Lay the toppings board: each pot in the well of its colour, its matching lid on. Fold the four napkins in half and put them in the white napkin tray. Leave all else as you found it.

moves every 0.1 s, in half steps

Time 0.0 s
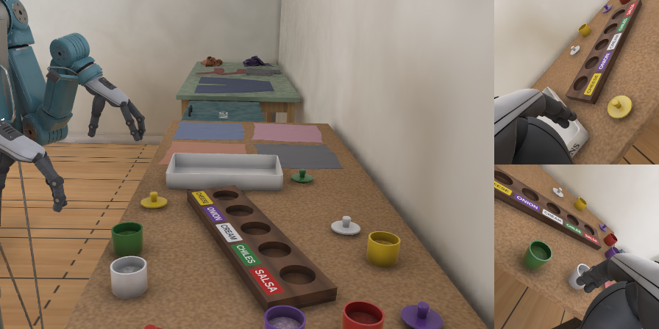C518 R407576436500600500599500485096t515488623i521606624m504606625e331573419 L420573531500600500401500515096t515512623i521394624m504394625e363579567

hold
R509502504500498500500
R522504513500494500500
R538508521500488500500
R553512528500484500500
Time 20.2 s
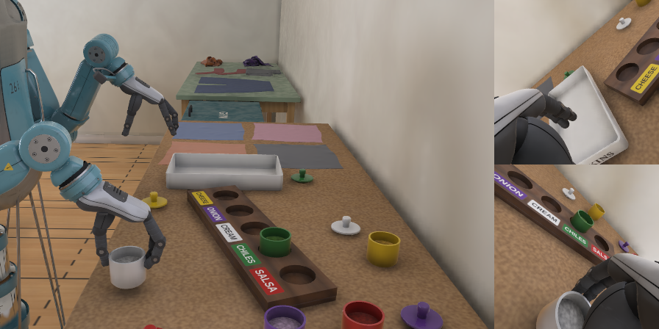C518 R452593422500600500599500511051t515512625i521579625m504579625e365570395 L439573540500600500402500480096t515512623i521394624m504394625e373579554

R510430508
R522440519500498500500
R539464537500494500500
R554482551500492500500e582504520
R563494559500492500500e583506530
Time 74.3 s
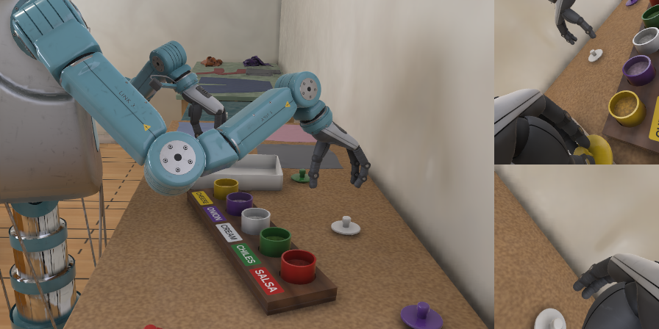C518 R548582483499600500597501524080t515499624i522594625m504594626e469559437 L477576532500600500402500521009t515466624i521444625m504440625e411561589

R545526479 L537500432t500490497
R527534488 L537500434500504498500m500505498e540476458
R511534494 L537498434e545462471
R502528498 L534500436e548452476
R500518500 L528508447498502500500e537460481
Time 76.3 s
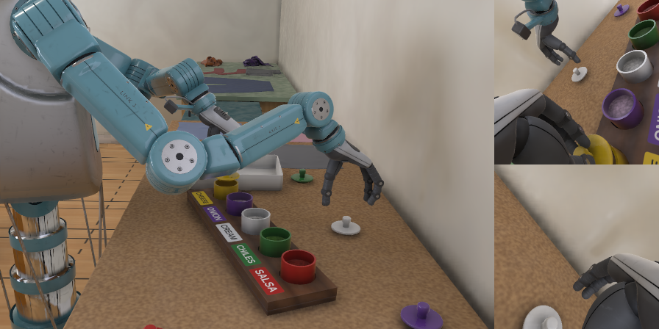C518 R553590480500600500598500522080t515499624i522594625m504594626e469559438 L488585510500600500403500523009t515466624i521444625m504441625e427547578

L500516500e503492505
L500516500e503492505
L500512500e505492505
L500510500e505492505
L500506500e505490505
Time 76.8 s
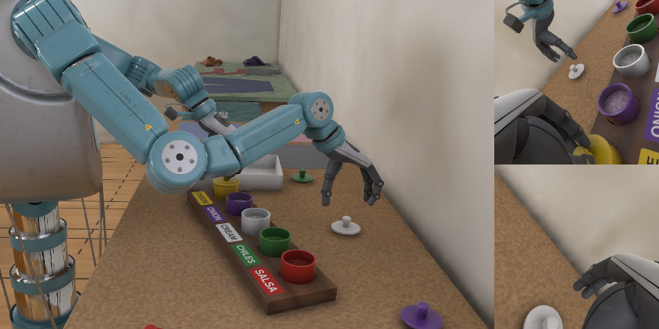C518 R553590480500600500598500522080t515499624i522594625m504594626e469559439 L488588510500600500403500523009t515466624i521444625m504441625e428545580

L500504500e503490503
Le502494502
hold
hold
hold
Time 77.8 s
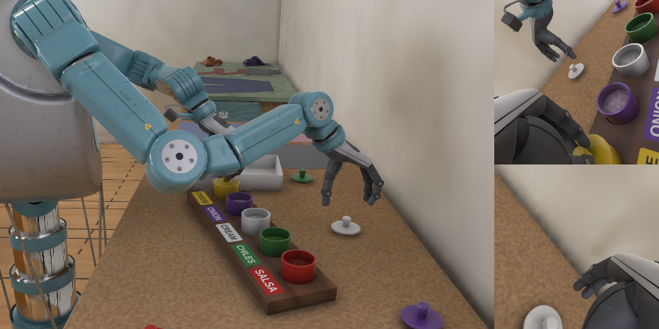C518 R553590480500600500598500522080t515499624i522594625m504594626e469559439 L488589510500600500403500523009t515466624i521444625m504441625e430541581

Lt501492498i499503499
hold
Lt501491497i499504499m501504498
Lt500496499i500502499m500502499
Lt500501500i501500500m500501500
Li500499500m500499500
Lt500502500i500498500m500498500
L500502500t500502500i500497500m500497500
Lt500503500i500497500m500497500
Lt500508500i500489500m500492500
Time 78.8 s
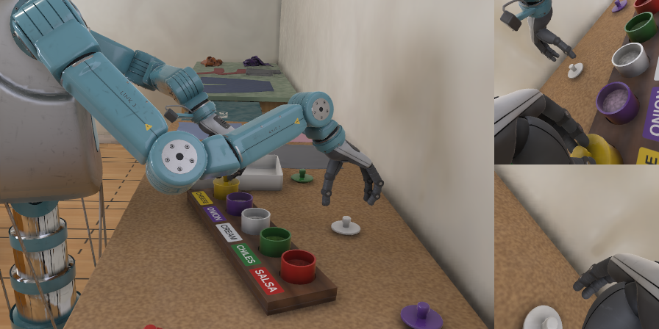C518 R553590480500600500598500522080t515499624i522594625m504594626e469559439 L488589510500600500403500523015t515469624i521441625m504437625e430541581

Lt500509500i500487500m500491500
hold
Lm500496500
hold
hold
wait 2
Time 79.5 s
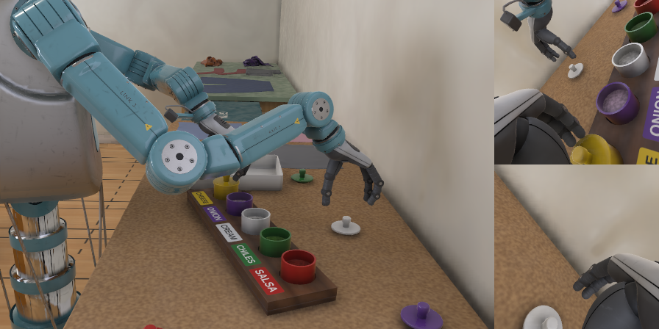C518 R553590480500600500598500522080t515499624i522594625m504594626e469559438 L488589510500600500403500523035t515478624i521428625m504428625e430541581

L500484500
L500468502
L497454505
L495450515e510466521
L487456530500496500500e503466535
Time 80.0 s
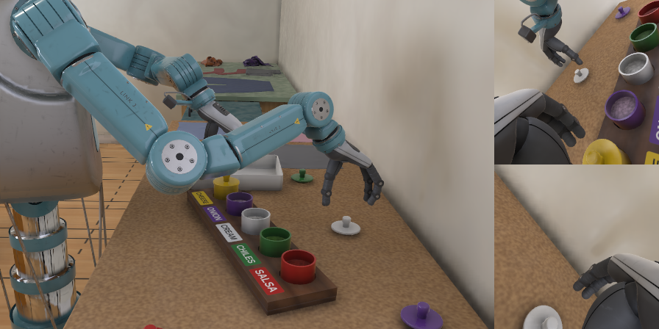C518 R553590480500600500598500522080t515499624i522594625m504594626e469559438 L488580511500600500403500523035t515478624i521428625m504428625e431537583

L477468548500490500500e492482545
L470482563500488500500e480496555
L466494572500488502500e472502563
L465498576500488502500
L463498576502488500500
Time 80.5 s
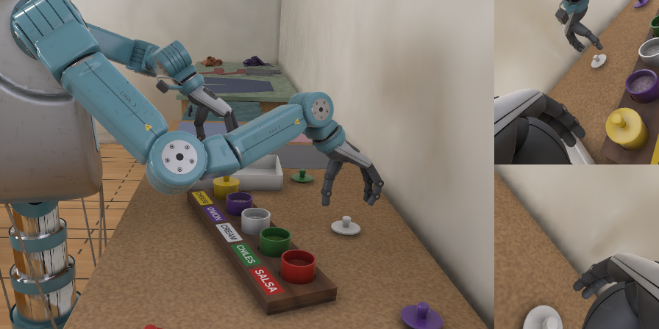C518 R553590480500600500598500522080t515499624i522594625m504594626e469559438 L480576528500600499401500514035t515478624i521428625m504428625e426535599

L465498576502488500500
L465498576500488502500
L465498576500488502500e452494559
L463498576502488500500e451490557
L463498576502488500500e448490552
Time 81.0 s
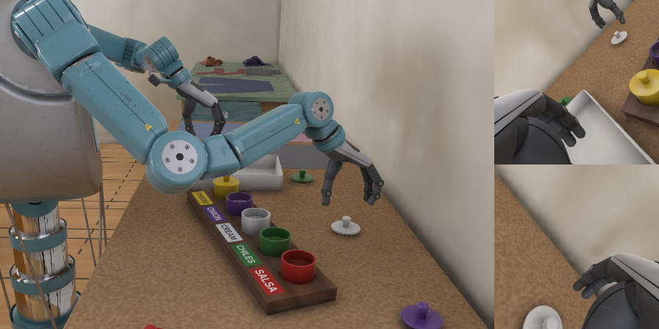C518 R553590480500600500598500522080t515499624i522594625m504594626e469559438 L471575548501600500400501503035t515478624i521428625m504428625e413534615

L465498576500488502500
L465498576500488502500
L463498576500488500500
L463498574500488500500
L465498574502488500500
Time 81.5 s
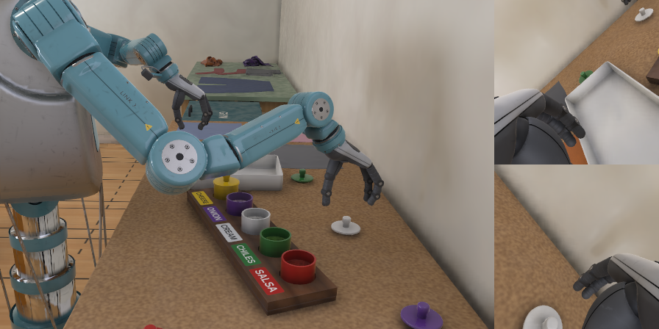C518 R553590480500600500598500522080t515499624i522594625m504594626e469559438 L461574569501600500400501492035t515478624i521428625m504428625e396532628

L469498567502488502500e440480532
L474498556500490502500e447478525
L481498541500494500500
L488500528500496500500
L493500513
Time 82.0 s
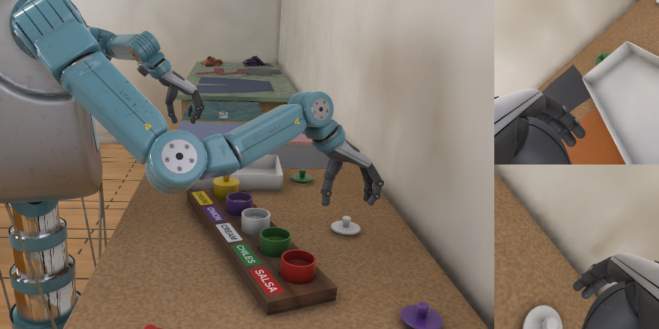C518 R553590480500600500598500522080t515499624i522594625m504594626e469559439 L455574582500600500401500484035t515478624i521428625m504428625e383528634

L499500504
hold
L500500500
hold
R500502502t500506500i500494500m500495500
R500508502t500511500i500489500m500489500
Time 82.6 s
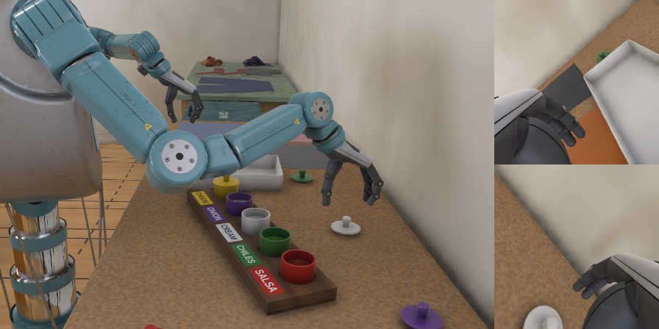C518 R553590480500600500598500522074t515502624i521590625m504591626e469559439 L455574582500600500401500484035t515478624i521428625m504428625e383528634

R502516502t500512500i500488500m500488500
R502522502t500511500i500488500m500488500
R500528502t500511500i500488500m500488500
R500530502t500510500i500495500m500495500
R500528502t500503500i500495500m500495500
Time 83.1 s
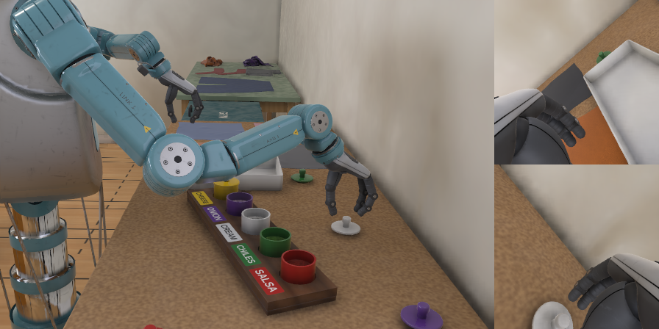C518 R553597481500600500598500522041t515519624i521575625m504575626e468561440 L455574582500600500401500484035t515478624i521428625m504428625e383528634

R500526502t500503500
R500522502t501500500i500498500m500498500
R500516500t501506499i499496499m500497499
Rt500501500i500499500m500499500
Rt500501500i500501500
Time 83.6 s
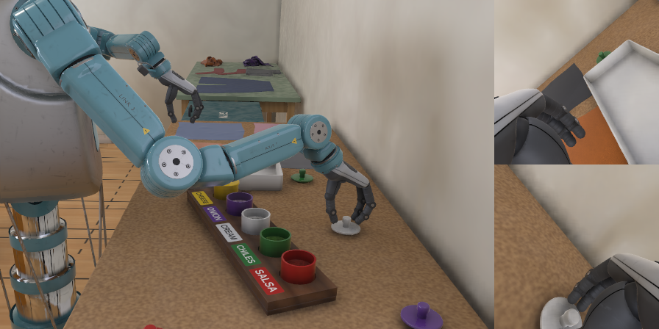C518 R553601481500600500598500522036t515521624i521572625m504572626e467562440 L455574582500600500401500484035t515478624i521428625m504428625e383528634

R500500500m500501500
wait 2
Rt500505500i500495500m500495500
hold
Rt500505500m500495500
Rt500504500i500495500m500495500
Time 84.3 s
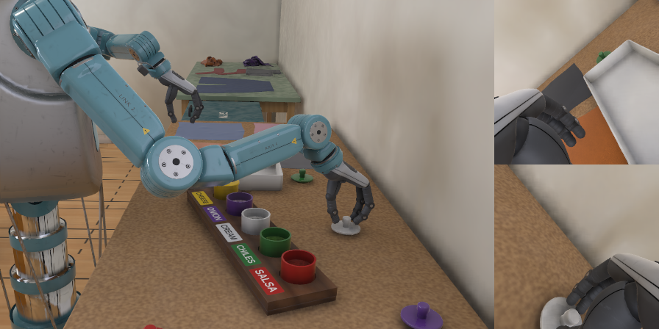C518 R553601481500600500598500522026t516526624i521568625m504567625e467562440 L455574582500600500401500484035t515478624i521428625m504428625e383528634

Rt500504500m500495500
Rt500504500i500495500m500495500
Rt499504500i500495500m500495500
Rt499504500i500495500m500495500
Rt500504500i500495500m500495500
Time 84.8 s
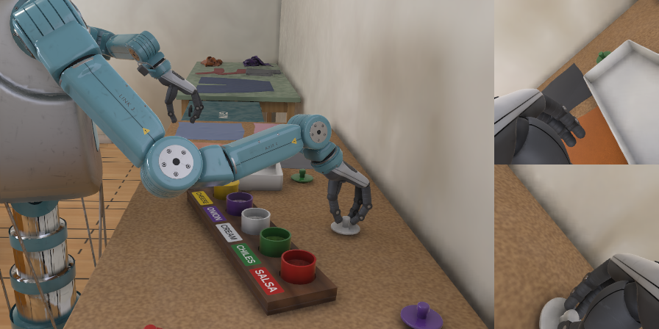C518 R553601481500600500598500522013t515532624i521560625m504560626e467562440 L455574582500600500401500484035t515478624i521428625m504428625e383528634

Rt500504500i500495500m500499500
Rt500499500i500495500
Rt500504499i500498499m500497499
Rt501508497i499496498m500496498
Rt501508498i499498499m500497499
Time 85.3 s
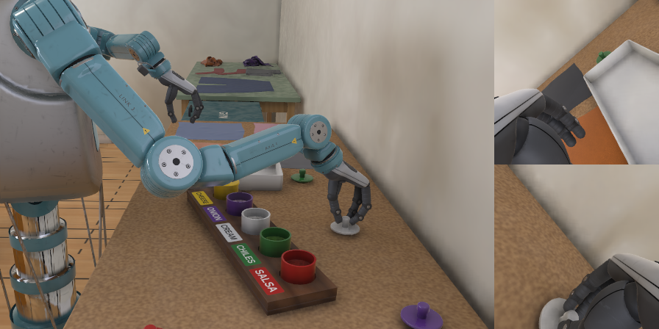C518 R553601481500600500598500522010t515533624i521558625m504558625e467562440 L455574582500600500401500484035t515478624i521428625m504428625e383528634

Rt501508498i500497499
Ri500496498
hold
Rt500507498m501497499
hold
R500498500
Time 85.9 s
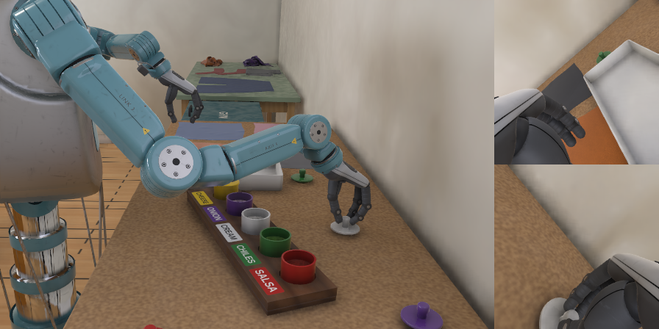C518 R553601481500600500598500522010t515533624i521558625m504559626e467562440 L455574582500600500401500484035t515478624i521428625m504428625e383528634

R500484500
R500466500
R502448500
R500434500
R496424499
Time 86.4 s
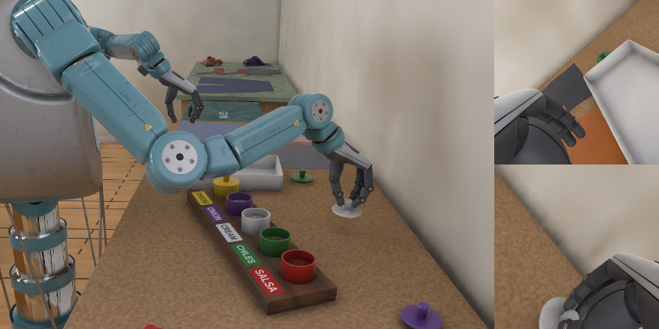C518 R553589481500600500598500522010t515533624i521558625m504559626e469560439 L455574582500600500401500484035t515478624i521428625m504428625e383528634

R490426498
R473442494
R452464487
R434484482m500496498 L500500500
R423496479t501509498
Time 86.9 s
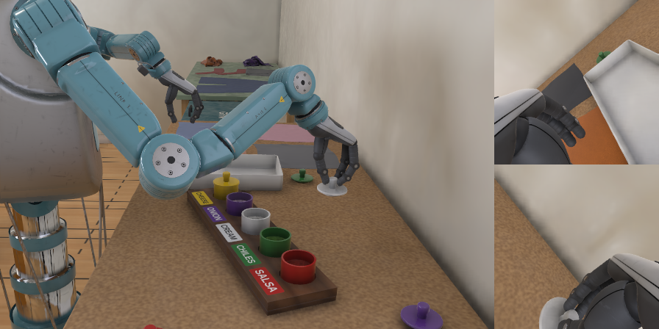C518 R542578478501600500598499522010t515533624i521558625m504559626e467559433 L455574582500600500401500484035t515478624i521428625m504428625e383528634

R417500478t501510497i499495499
R415502477m500496498
R417502478i500494498
R417502478i500494498m500495498
R417500478
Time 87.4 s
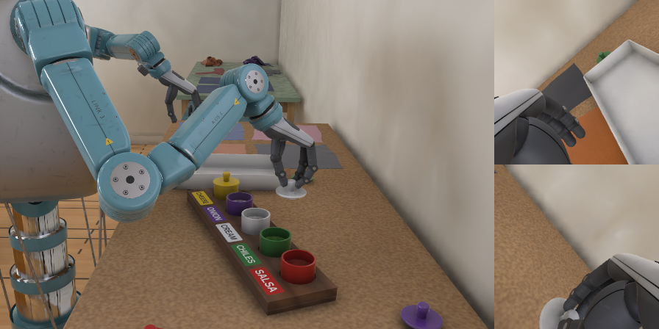C518 R520578473501600500598499522010t515534624i521558625m504559625e453564422 L455574582500600500401500484035t515478624i521428625m504428625e383528634

R419502478500502502500
R429504480
R444508484
R465512490
R484516497t500508498i499496499m501496499
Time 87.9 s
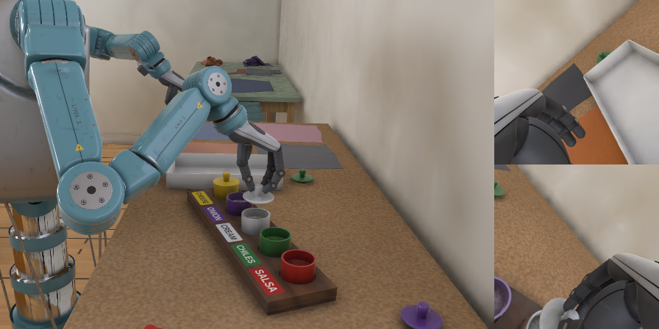C518 R505580469500600500598500521010t515534624i521558625m504559625e441566414 L455574582500600500401500484035t515478624i521428625m504428625e383528634

R494510499t500506498
R498504500
Rm500496498
Rt500507498
hold
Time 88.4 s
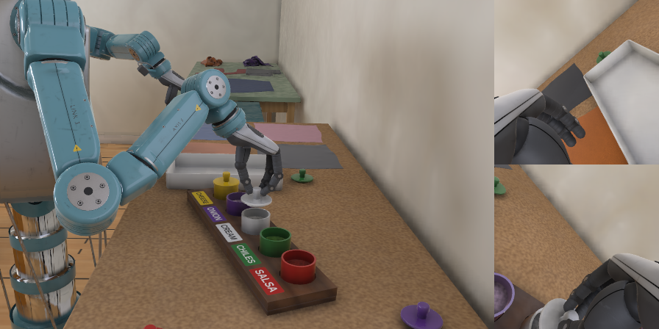C518 R505581469500600500598500521010t515533624i521558625m504558625e440566414 L455574582500600500401500484035t515478624i521428625m504428625e383528634

R500502500
R500504500
R500508500
R502510500
R502512502
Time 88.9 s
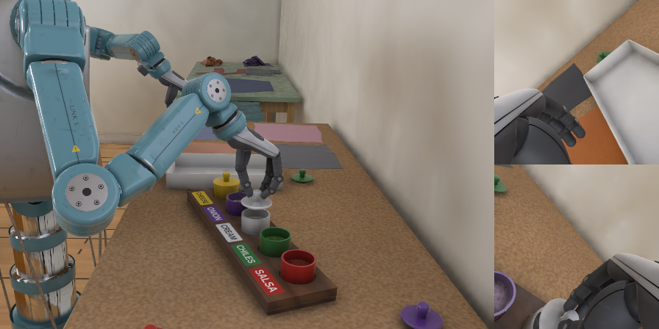C518 R505583469500600500598500521010t515533624i521558625m504558625e439566414 L455574582500600500401500484035t515478624i521428625m504428625e383528634

R500512502
R500514500
R500514500
R500514500
R500514502
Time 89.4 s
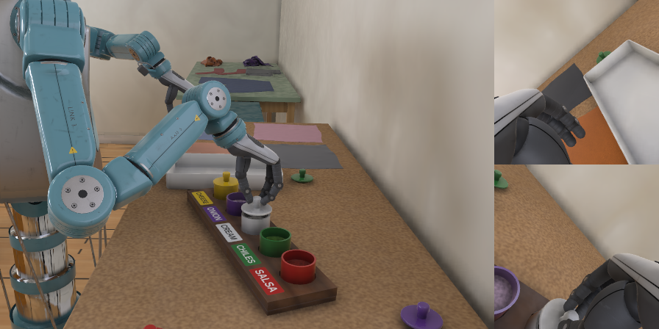C518 R505586469500600500598500521010t515533624i521558625m504558625e437567414 L455574582500600500401500484035t515478624i521428625m504428625e383528634

R500514500
R500512500
R500508500
R500506500
hold
hold
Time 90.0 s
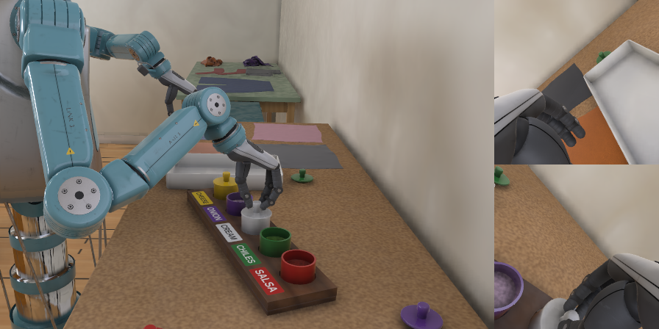C518 R505589470500600500598500521012t515532625i521558626m504559626e436568414 L455574582500600500401500484035t515478624i521428625m504428625e383528634

Rt500506499i500497499m500498499
Rt500502500i500499500m500499500
Rt500499500i500501500m500501500
Rt500499500i500502500m500501500
Rt500498500i500502500m500502500
Rt500498500i500503500m500503500
Rt500494500i500507500m500507500
Rt500490500i500512500m500512500
R500500500t500492500
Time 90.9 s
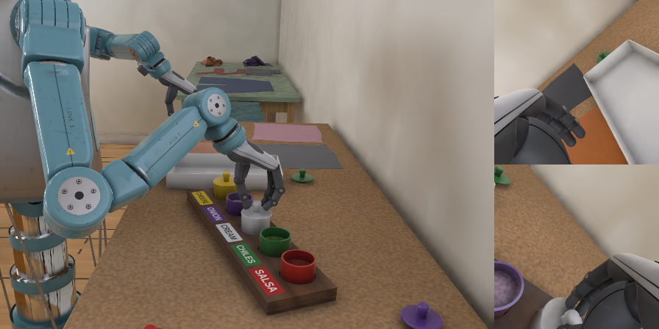C518 R505589469500600500598500521026t515525625i521566625m504566625e436568414 L455574582500600500401500484035t515478624i521428625m504428625e383528634

Rt500496500
hold
hold
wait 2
R500484500
R500466498
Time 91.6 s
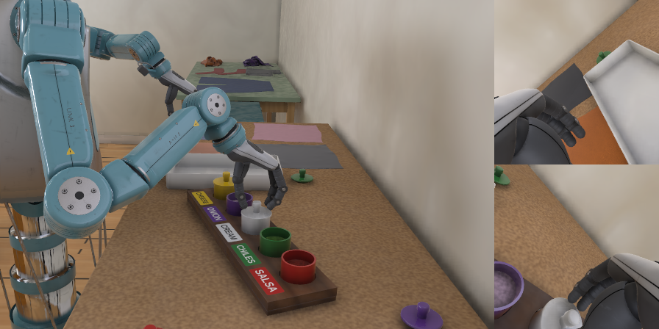C518 R505588469500600500598500521036t515521625i521572626m504572625e436568414 L455574582500600500401500484035t515478624i521428625m504428625e383528634

R505452495
R513450486500502500500
R532466468500506500500
R550486449500510500500
R560498439500514500500
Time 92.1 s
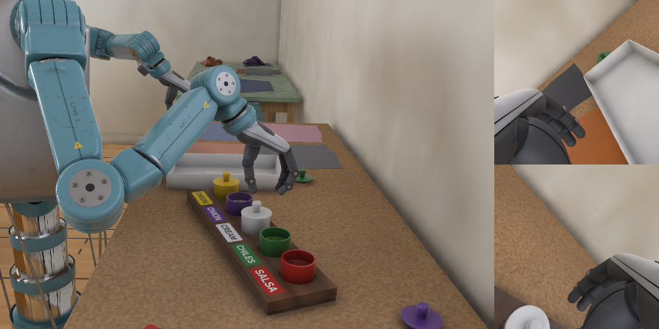C518 R511578463500600500598500517036t515521625i521572626m504572625e442564413 L455574582500600500401500484035t515478624i521428625m504428625e383528634

R563502434500514500500
R563504434500514500500
R563506434500514500500
R563506434500514500500
R563506436500514498500
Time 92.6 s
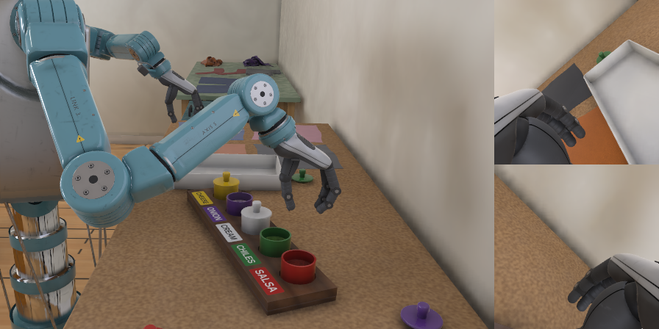C518 R528580445499600500600501505036t515521625i521572626m504572625e446560411 L455574582500600500401500484035t515478624i521428625m504428625e383528634

R563504436498514498500
R563504436498514498500
R563504434498514500500
R563504434498514500500
R563506436500514498500
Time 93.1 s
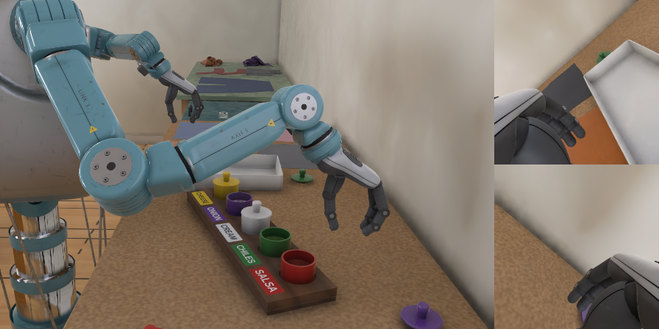C518 R544581428499600500600501492036t515521625i521572626m504572625e454555411 L455574582500600500401500484035t515478624i521428625m504428625e383528634

R563506436500514498500
R563506436498514498500
R563504434498514498500
R563506436498514500500
R560510441498512500500
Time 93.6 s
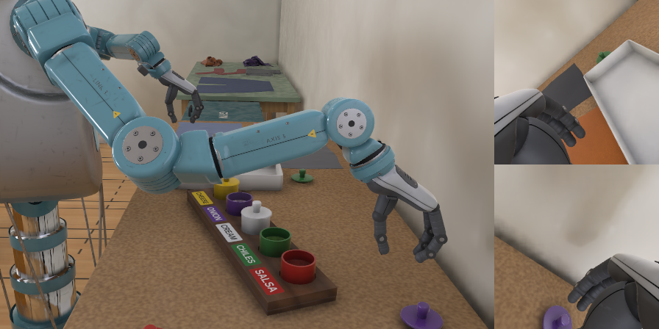C518 R561582410499600501598501479036t515521625i521572626m504572625e466547415 L455574582500600500401500484035t515478624i521428625m504428625e383528634

R544522458498508498500
R526532475498506498500
R510534490
R503528497
R500518500
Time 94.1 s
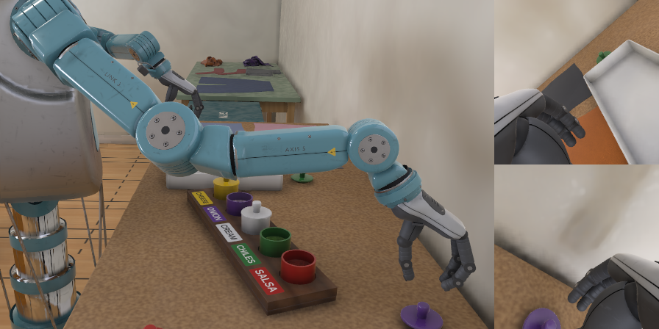C518 R567589404500600500597500475036t515521625i521572626m504573625e472544419 L455574582500600500401500484035t515478624i521428625m504428625e383528634

hold
hold
hold
R502506500
R502512502
R502520502
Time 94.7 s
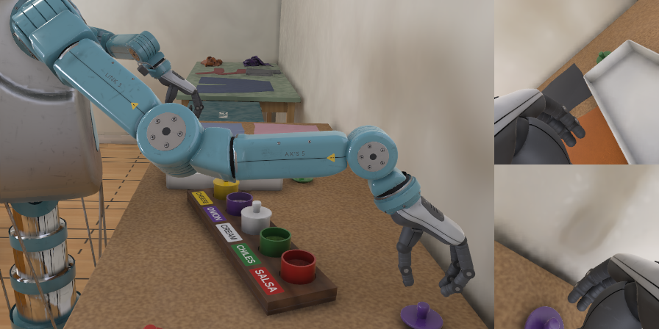C518 R567591404500600500597500475036t515521625i521572626m504573625e472544420 L455574582500600500401500484035t515478624i521428625m504428625e383528634

R500526502
R500528502
R502530502
R502528500
R500524500
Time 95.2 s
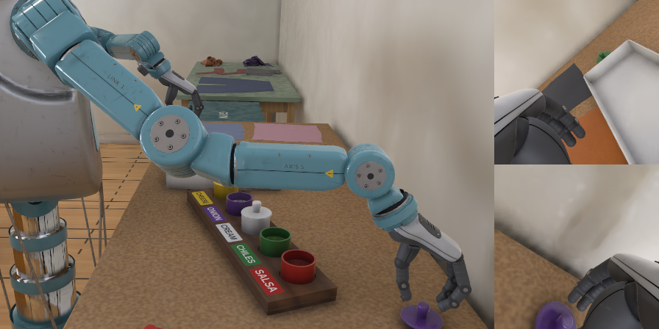C518 R567599404500600500597500475036t515521625i521572626m504572625e473545422 L455574582500600500401500484035t515478624i521428625m504428625e383528634

R500516500
R500512500
hold
hold
R500500500
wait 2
Rt500506500i500494500m500495500
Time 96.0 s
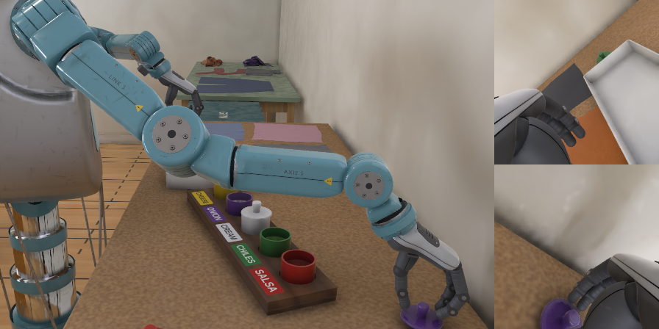C518 R567601405500600500597500475036t515521625i521572626m504573625e473546423 L455574582500600500401500484035t515478624i521428625m504428625e383528634

hold
Rt500506500i500494500m500495500
Rt500505500i500494500m500494500
Rt500505500i500494500m500494500
Rt500505500i500494500m500494500
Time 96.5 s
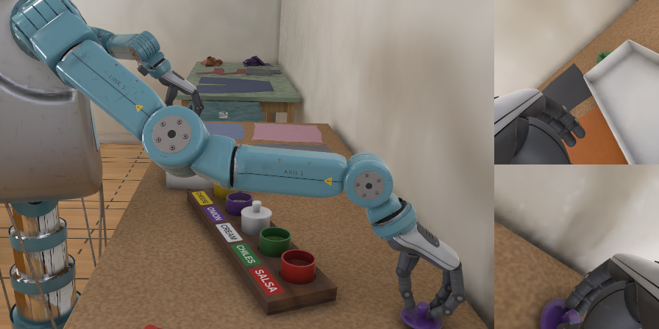C518 R567601405500600500597500475019t515530625i521563626m504564626e473546423 L455574582500600500401500484035t515478624i521428625m504428625e383528634

Rt500505500i500494500m500494500
Rt500505500i500494500m500494500
Rt500501500i500493500m500499500
Rt500505499i500497499m500498499
Rt501509497i500496498m501497498
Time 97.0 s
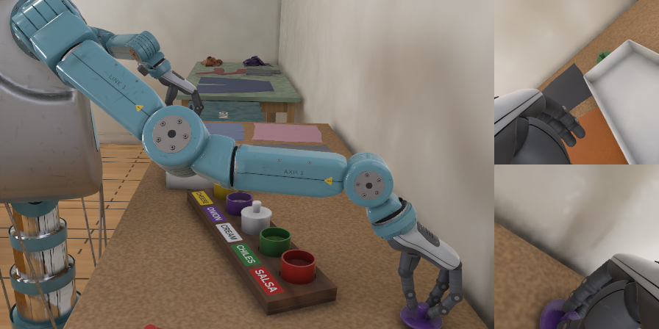C518 R567601405500600500597500475011t515532625i521556627m504560626e473546423 L455574582500600500401500484035t515478624i521428625m504428625e383528634

hold
Rt501511497i499494498m500495498
Rt500510497
hold
hold
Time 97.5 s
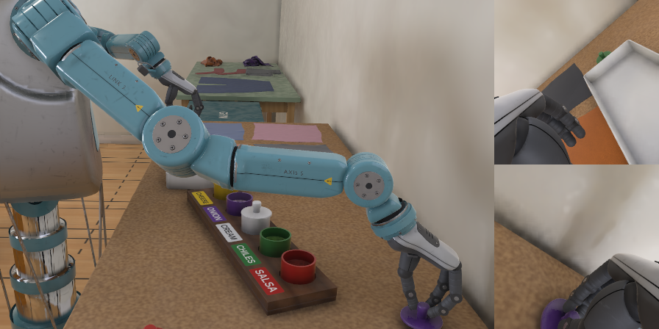C518 R567601405500600500597500475009t515534625i521556626m503559626e473546423 L455574582500600500401500484035t515478624i521428625m504428625e383528634

R500484500
R500464500
R500444500
R500432500
R500420500
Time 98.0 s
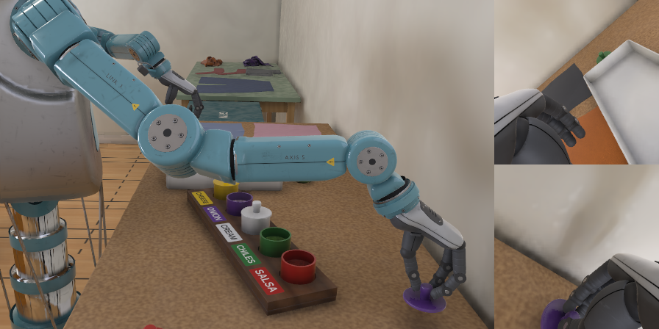C518 R567591405500600500597500475009t515534625i521556626m503559626e472544420 L455574582500600500401500484035t515478624i521428625m504428625e383528634

R497416503
R486430515500496500500
R475450529500494500500
R459474546502490502500
R448490558502488502500t501511497i500493497m501494498
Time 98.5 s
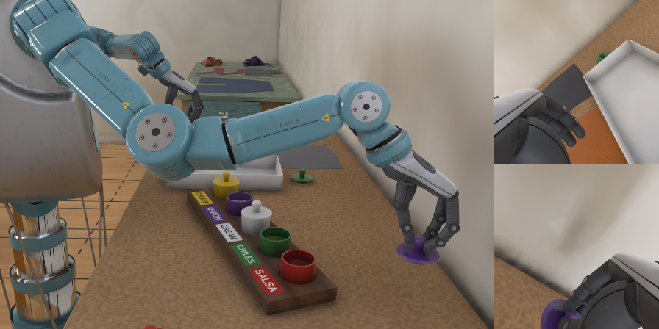C518 R562575410500600500598500479009t515534624i521556626m503559626e468545415 L455574582500600500401500484035t515478624i521428625m504428625e383528634

R442500567500488500500t501512497
R442502569500488500500
R442502569502486502500t501513496
R444502570502486502500
R442502567502486502500t501512496
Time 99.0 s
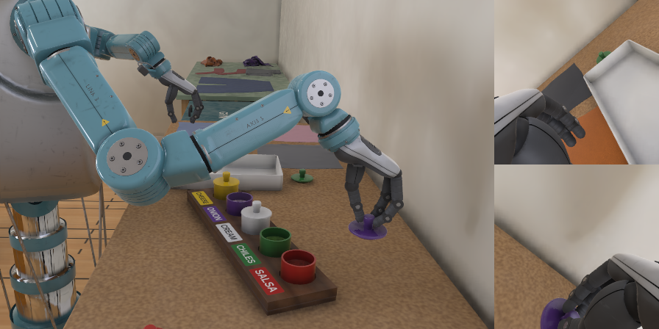C518 R548575428500600499600499490008t515534625i522555625m504560626e458553412 L455574582500600500401500484035t515478624i521428625m504428625e383528634

R442502569502486500500
R442500569502486500500
R444500570500488502500
R444502568500488502500
R442502567502486500500
